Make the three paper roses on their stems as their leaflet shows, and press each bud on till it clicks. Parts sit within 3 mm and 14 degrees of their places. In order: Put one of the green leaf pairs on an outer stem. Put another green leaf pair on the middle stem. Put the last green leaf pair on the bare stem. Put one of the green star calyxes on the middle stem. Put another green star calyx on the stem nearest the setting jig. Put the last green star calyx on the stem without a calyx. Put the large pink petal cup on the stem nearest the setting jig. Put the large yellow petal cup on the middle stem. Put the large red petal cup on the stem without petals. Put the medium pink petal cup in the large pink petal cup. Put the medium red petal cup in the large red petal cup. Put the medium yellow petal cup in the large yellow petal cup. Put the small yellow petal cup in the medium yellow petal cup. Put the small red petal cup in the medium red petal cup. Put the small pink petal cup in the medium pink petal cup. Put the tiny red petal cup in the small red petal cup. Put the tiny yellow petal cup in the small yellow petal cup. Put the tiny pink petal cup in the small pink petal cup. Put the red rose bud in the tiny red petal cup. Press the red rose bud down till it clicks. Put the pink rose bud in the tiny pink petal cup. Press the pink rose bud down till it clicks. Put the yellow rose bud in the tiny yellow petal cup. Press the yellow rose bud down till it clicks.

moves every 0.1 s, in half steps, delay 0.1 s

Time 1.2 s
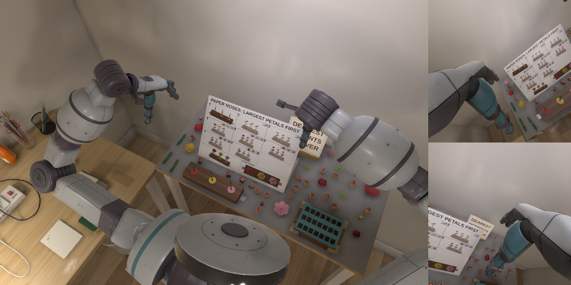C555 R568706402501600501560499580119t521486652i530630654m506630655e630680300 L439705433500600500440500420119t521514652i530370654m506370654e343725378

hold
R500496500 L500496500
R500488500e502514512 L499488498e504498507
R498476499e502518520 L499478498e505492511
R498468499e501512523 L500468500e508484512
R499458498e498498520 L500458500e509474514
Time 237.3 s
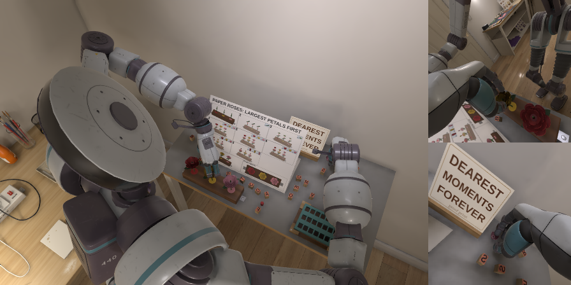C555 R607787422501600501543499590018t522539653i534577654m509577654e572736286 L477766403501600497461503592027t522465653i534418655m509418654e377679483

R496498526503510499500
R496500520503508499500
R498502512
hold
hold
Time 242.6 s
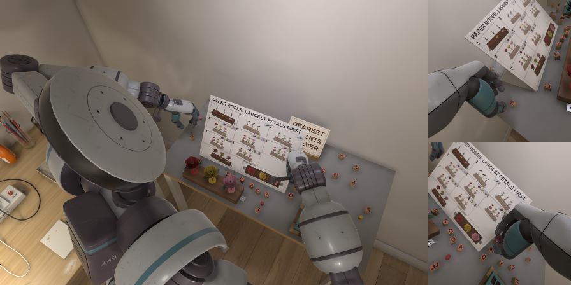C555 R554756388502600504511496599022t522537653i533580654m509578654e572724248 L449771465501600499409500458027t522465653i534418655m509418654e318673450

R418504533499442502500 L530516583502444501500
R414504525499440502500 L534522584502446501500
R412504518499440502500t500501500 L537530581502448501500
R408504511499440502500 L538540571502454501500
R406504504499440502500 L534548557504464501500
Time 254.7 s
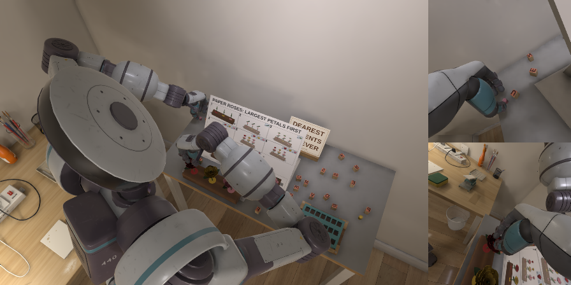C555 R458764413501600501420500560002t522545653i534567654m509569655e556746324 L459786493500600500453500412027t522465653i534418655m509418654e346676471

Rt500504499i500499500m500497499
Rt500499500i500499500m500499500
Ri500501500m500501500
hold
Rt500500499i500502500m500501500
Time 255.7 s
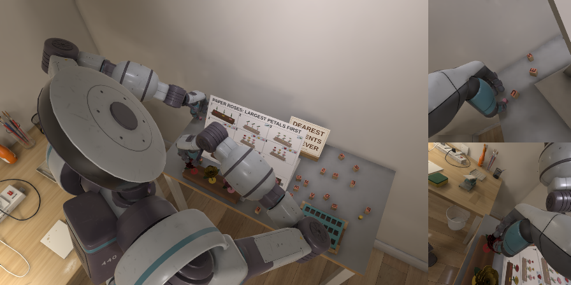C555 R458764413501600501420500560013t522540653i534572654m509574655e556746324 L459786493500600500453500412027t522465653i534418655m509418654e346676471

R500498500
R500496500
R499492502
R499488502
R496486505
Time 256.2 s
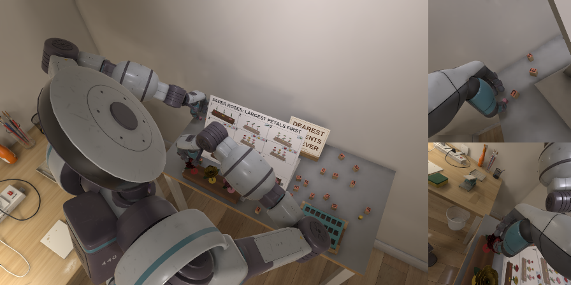C555 R458763413501600501420500560014t521541653i534575654m509576654e556746324 L459786493500600500453500412027t522465653i534418655m509418654e346676471

R490486512
R484492516
R481498519
R483502515
R491504510
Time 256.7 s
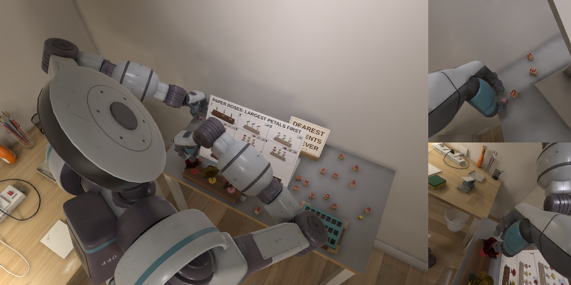C555 R456761416501600500420500560014t521541653i534575654m509576654e554745329 L459786493500600500453500412027t522465653i534418655m509418654e346676471

R497508503
R500512500
R501514498
R503518499t500499500
R502520501
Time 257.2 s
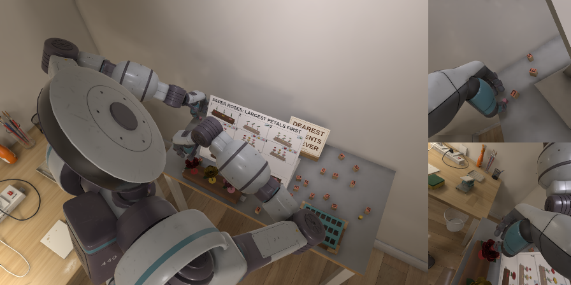C555 R454761417501600501420500560013t521542653i534575654m509576654e553746330 L459786493500600500453500412027t522465653i534418655m509418654e346675471

Rt500498501
R500518500t500497501
hold
hold
R500506500t500493501i500503500m500502500 L501512503t500498501i500505500m500503501
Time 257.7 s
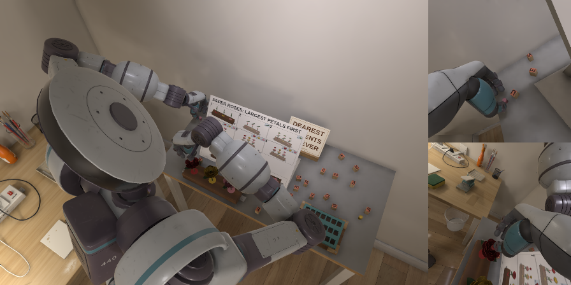C555 R455762417501600500420501560013t522542652i534575654m509576654e553746330 L459786493500600500453500412027t522465653i534418655m509418654e346676471

R504494499t500492502 L501522503t500500501i500502499m500500501
R528482492501502503500t500492502 L501530503m499500500
R559474481t500497501 L500528500t500498500i500502500m500503500
R594482467502506501500t500502499 L501522498i500501500m500502499
R618496458500508500500t500503499 L501514496e504510501
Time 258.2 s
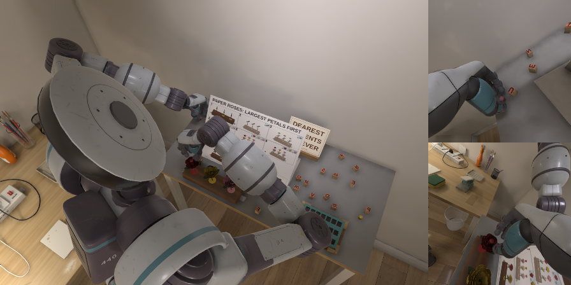C555 R462758415501600501421500561022t521535654i534578654m509578654e556744327 L459792493500600500453500412023t522464654i534421654m509420655e348677472

R632510454500508500500
R631516455499508502500 Lt500499499m500501500
R631520457498510499500
R631520457498512499500
R631522455498512499500
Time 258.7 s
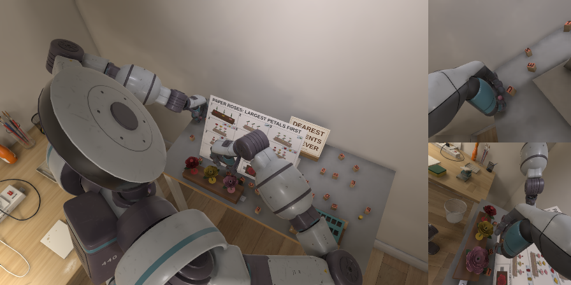C555 R495761403501600501426500568020t521538653i534578654m509578654e570738297 L459793493500600500453500412020t522462653i534422654m509422654e349678473

R630522455500512500500e524462390
R630522455500510500500e518460397
R631520457498510499500e511460405
R629520457498512499500e504464413
R629520457499512497500e502466421
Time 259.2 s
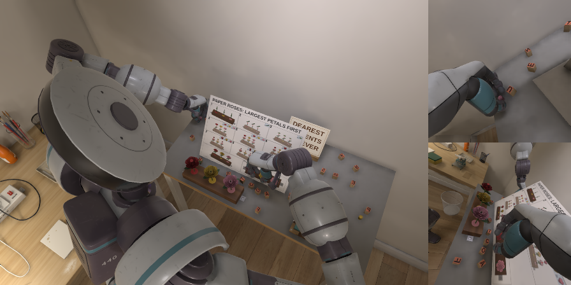C555 R529766392500600501433500574020t521538653i534578654m509578654e575729269 L460793493500600500453500412020t522462653i534422654m509422654e349678473

R630522455499512497500e499470429
R631518455501512498500e499468437
R630522455500512500500e498472445
R629522457498512499500e497474455
R629522457498512499500
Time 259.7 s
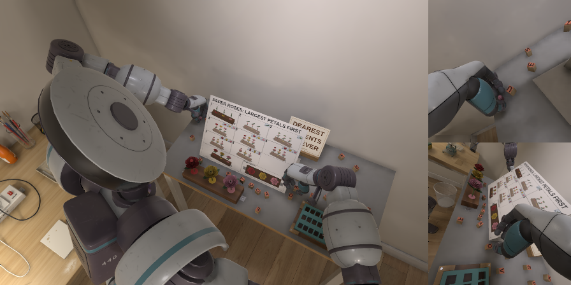C555 R562771380500600501441500581020t521538653i534578654m509578654e575721251 L459794493500600500453500412020t522462653i534422654m509422654e349678473

R630520455499512497500
R628524454499510497500
R631520455501510498500
R629522457501510498500
R629524457499510497500e505492504
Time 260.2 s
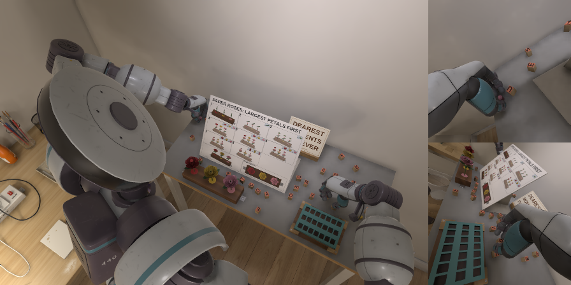C555 R596776369500600501449500586020t521538653i534578654m509578654e574717244 L459793493500600500453500412020t522462653i534422654m509422654e349678473

R620524458499508497500e509494511
R608524463e509498518
R575528475499504497500
R544522487
R516518495
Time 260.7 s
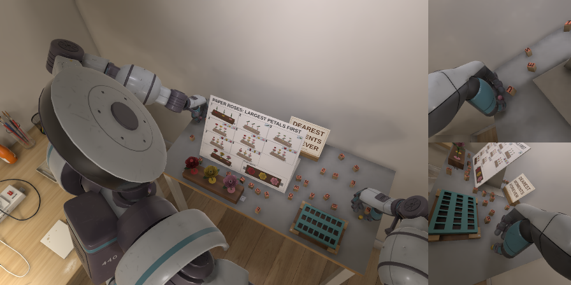C555 R622783360500600500454500589020t521538653i534578654m509578654e575717246 L460793493500600500453500412020t522462653i534422654m509422654e349678473

R504514499
R499508502500500500500
hold
hold
hold
hold
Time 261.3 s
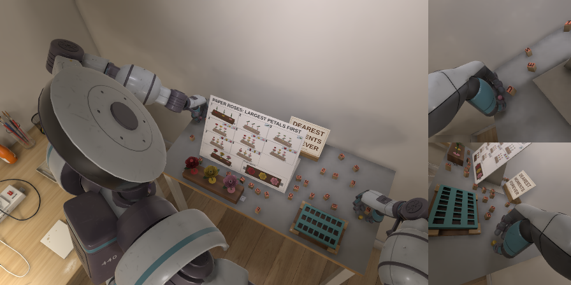C555 R623785359500600500454500589020t521538653i534578654m509578654e575718248 L459794493500600500453500412020t522462653i534422654m509422654e349678473

R498512499 Lt499499501i500502501m500502501
R498522499 Lt499497501i500503501m500504501
R498530499 Li500504500m500505500
R500530500 Lt500495500i500507500m500506500
R500524500 Lt500494500i500506500m500506500
R500514500 Li500506500m500505500
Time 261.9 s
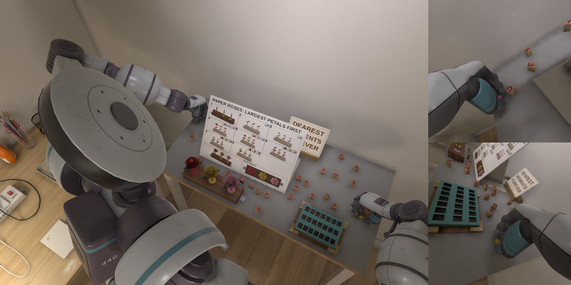C555 R623790359500600500454500589020t521538653i534578654m509578654e574720249 L459794493500600500453500412012t521459654i534426655m509427655e349678473

R500504500 Lt500495500i500507500m500506500
Lt500498499i499502499m500502499
Lt501494498i499502499m500503498
Lt501490496i499502498m500503497
Lt501493498i499502499m500503498
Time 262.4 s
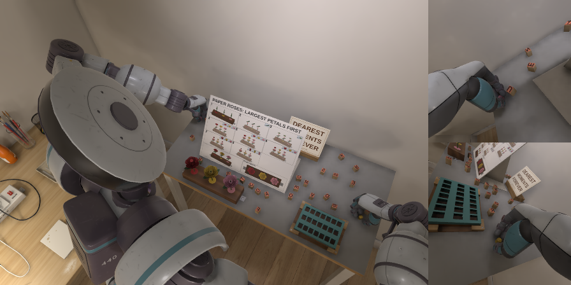C555 R623792359500600500454500589020t521538653i534578654m509578654e574721249 L459793493500600500453500412004t521456654i534432655m509431655e349678473

Lt500494498
Li499503499
hold
hold
L500492500
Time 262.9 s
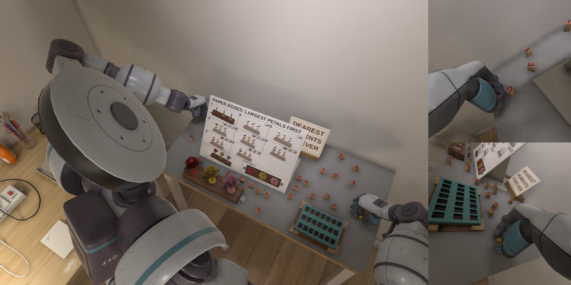C555 R623792359500600500454500589020t521538653i534578654m509578654e574721249 L459794493500600500453500412003t522454653i533431655m509431655e349678473

L500482500
L500468500500504500500
L497454495500510500500
L490438484500520500500
L482428469500528500500
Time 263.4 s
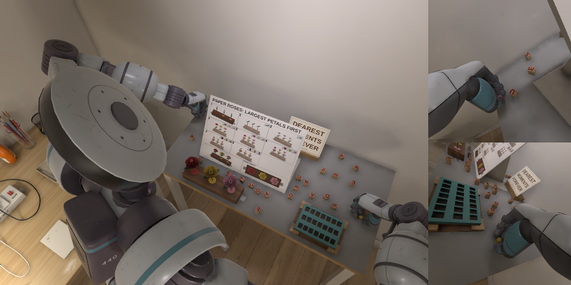C555 R623792359500600500454500589020t521538653i534578654m509578654e574721249 L459786492500600500448500414003t522454653i534431655m509431655e345677471

L475430452500536500500
L471438438500540500500t500493498m499504498
L472450424500546500500t500492498i499504499
L476458417498550499500i499504498
L480470412498552499500i499505498m500505498
